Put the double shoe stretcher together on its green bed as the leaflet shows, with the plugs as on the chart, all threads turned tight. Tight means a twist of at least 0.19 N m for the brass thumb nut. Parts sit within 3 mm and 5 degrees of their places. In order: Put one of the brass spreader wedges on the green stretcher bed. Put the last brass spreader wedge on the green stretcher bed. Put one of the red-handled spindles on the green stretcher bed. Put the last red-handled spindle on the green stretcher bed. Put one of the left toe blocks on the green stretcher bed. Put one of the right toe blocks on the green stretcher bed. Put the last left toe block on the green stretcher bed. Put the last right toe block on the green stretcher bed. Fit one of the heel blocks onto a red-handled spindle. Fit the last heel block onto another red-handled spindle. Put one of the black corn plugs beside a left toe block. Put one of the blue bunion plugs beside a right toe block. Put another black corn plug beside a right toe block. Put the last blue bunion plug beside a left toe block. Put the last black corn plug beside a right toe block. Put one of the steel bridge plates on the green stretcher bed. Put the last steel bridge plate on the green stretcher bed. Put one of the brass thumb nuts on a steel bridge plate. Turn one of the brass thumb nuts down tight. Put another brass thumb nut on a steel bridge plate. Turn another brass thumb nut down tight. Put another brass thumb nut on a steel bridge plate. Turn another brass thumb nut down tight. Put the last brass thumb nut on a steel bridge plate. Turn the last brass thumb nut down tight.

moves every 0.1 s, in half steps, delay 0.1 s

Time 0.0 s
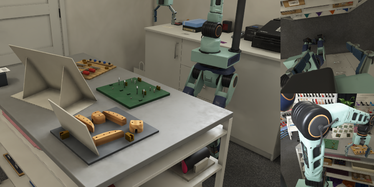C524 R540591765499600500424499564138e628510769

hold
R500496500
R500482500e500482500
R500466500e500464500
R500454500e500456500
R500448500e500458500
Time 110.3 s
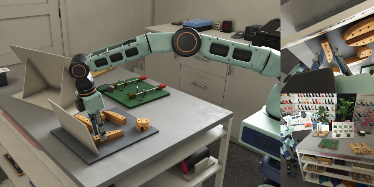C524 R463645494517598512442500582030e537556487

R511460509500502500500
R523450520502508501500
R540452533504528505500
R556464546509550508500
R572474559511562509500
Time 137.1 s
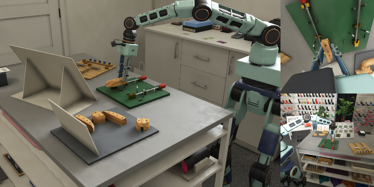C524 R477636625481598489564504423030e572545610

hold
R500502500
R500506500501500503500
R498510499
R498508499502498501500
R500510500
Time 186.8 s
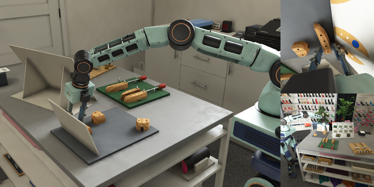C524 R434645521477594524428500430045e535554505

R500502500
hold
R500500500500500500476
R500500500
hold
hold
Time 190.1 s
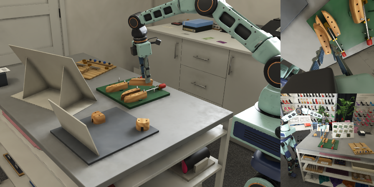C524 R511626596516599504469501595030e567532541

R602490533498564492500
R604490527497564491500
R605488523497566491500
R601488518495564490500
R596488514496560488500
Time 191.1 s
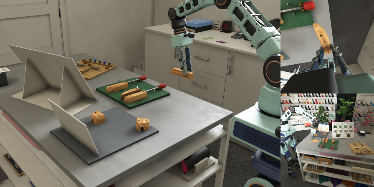C524 R561620608521595477572501569030e586526550

R519496500499512497500
hold
R502500501
R500500500501500498500
hold
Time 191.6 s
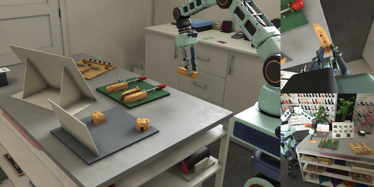C524 R566620608521594474579500561030e588526551

hold
hold
B500497500
B499492501
B498487501
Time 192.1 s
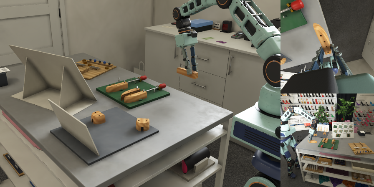C524 R566620608521594474579499561030e588526551

B498481502
B498476502
B497473502
B497469502
B497466503
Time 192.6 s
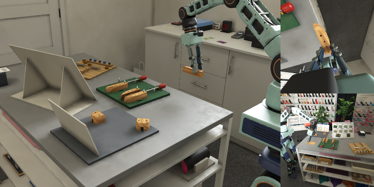C524 R574620614521594474579499562030e596526557

B496465503
B496464503
B496465503
B497465503
B497467503
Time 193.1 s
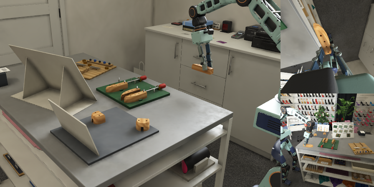C524 R589620624522594475578499563030e612526567

B497471503
B497475502
B498478502
B498482501
B499488501
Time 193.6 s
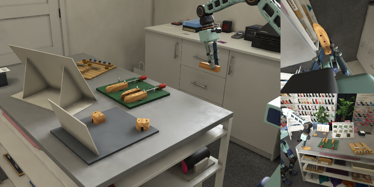C524 R601620633522594475577499563030e624526576

B499494501
B500498501
B500498503
B500495508
B500492513
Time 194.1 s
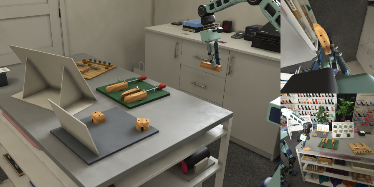C524 R602620634522594475577499564030e626526578

B500490518
B500487522
B500484526
B501482530
B501480534
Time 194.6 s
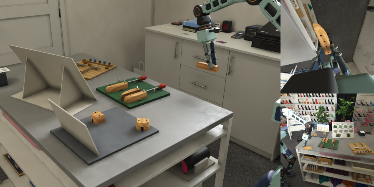C524 R597620634524594477571499570030e625526579

B501478538
B501476542
B501473547
B501472550
B501470553
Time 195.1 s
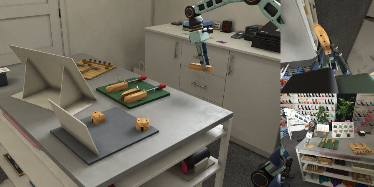C524 R587620631528594481559499581030e623526581

B502468555
B502467557
B502465561
B502463563
B502463563
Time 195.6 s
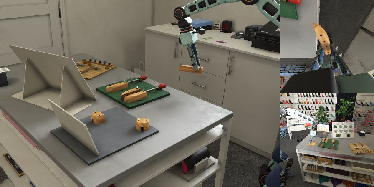C524 R574620625531594487542499591030e620526584

B502462565
B503462567
B503461568
B503461568
B502460570
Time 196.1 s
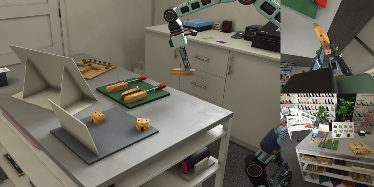C524 R560620613533594496516499599030e615526586

B502460569
B502460569
B503462567
B503462567
B502462566
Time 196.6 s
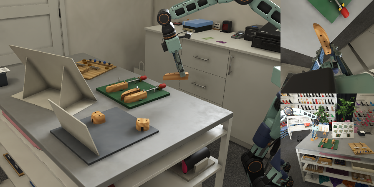C524 R550620598533594504490499599030e610526587

B502462565
B502463563
B502465560
B502467557
B502468556
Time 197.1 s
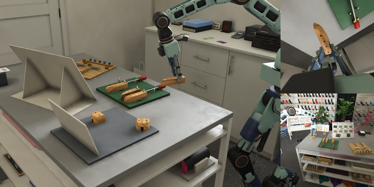C524 R544620583531594512467499594030e606526586

B501470552
B501472549
B501474546
B501476542
B501478538
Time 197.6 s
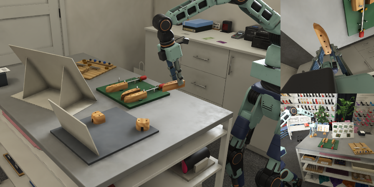C524 R542620571528594518449499586030e602526585

B501479535
B501482530
R500500500498500499500 B500485526
B500488522
B500490518
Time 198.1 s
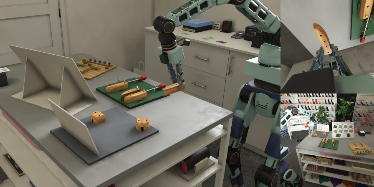C524 R542620563526594521439500579030e600526584

B500493513
B500495508
B500498504
hold
hold
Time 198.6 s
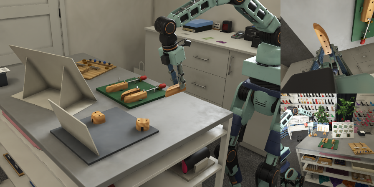C524 R543620560526594521436500577030e599526584

hold
hold
hold
B500498500
B500495500
B500491500
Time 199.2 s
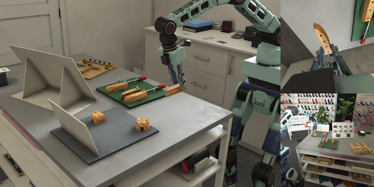C524 R542620560526594521437500577030e599526584

B501488500
B501485500
B500483500
B500480499
B501477499
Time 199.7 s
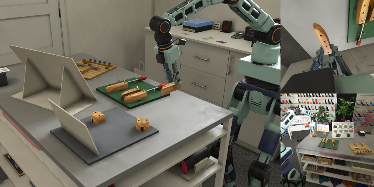C524 R537620566526594521437500577030e594526589

B501474500
B501472500
B501471499
B501469499
B501467500
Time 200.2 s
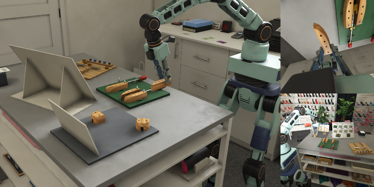C524 R527620577526594521437500577030e584526599

B501465500
B501464499
B501462499
B501461499
B501461499
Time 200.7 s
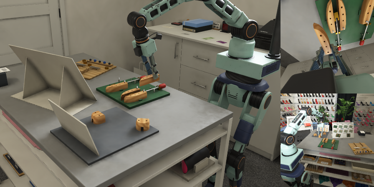C524 R513620592526594521437500578030e571526613

B501461499
B501461500
B502461500
B502461499
B501463499
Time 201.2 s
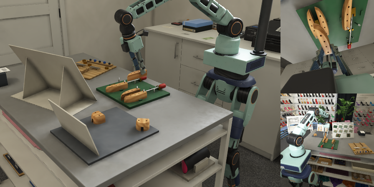C524 R499620606526594521437500578030e556526629

B501463499
B501464500
B501466500
B501468499
B501469499
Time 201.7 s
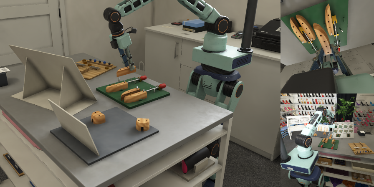C524 R484620622526594521437500578030e542526644

B501471499
B501473500
B501476500
B500478500
B500481499
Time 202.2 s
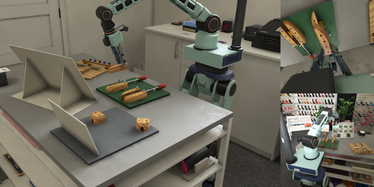C524 R474620633526594521437500578030e531526655

B500484499
B501487500
B501490500
B500493500
B500496500
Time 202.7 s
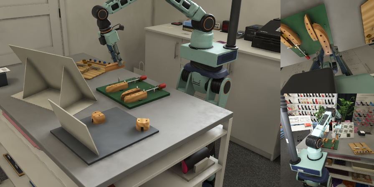C524 R469620639526594521438500578030e526526662

hold
hold
hold
hold
hold
B505502501
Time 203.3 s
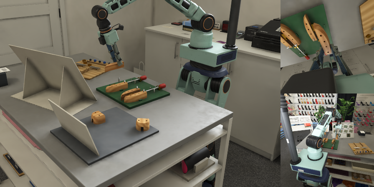C524 R468620640526594521438500578030e525526662

B512505503
B516506503
B511504502
hold
hold
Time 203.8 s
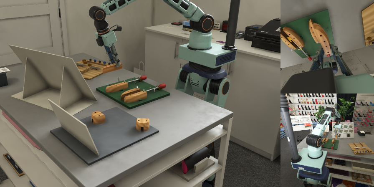C524 R466620633526594522437500578030e523526657

hold
hold
hold
hold
R500510500
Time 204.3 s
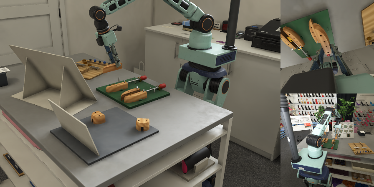C524 R466620634526594521437500578030e523526657

R498524499
R498536499
R499542497
R501532498
R500520500
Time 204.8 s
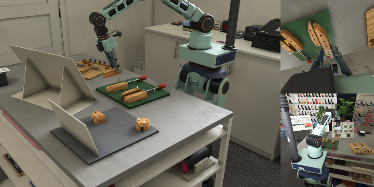C524 R466628634526594521437500578030e521529656

hold
R500502500
hold
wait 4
R498502499501500503500
R496506499501498503500
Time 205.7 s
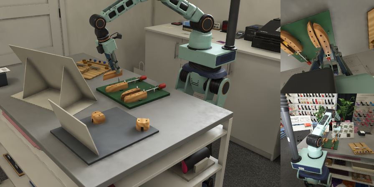C524 R466630634526594521437500578030e521530656

R498510499501498503500
R500512500
R500510500
R500508500
R500506500
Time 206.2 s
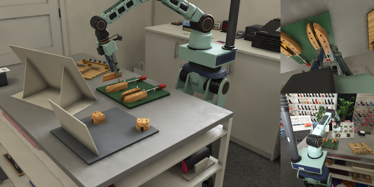C524 R466632633524595522436498577030e521530655

R500504500
R500504500
R500506500
R500500500
hold
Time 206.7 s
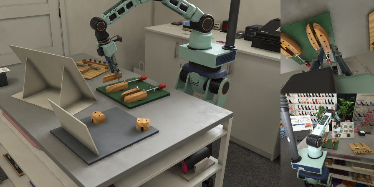C524 R466633633524595522436498577030e520531655

hold
hold
hold
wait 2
R500496500
R500492500
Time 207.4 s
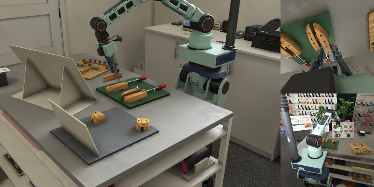C524 R466633633524595522436498577030e521531655

R500492500
R500496500498500499500
R498498499
hold
hold
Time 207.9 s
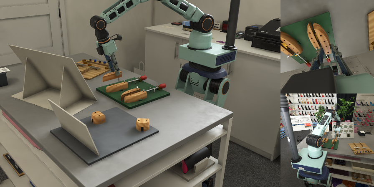C524 R466632633524595521436499577030e521530655

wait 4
R502500501
R502502501498500499500
R502504501
R500506500
R500506500
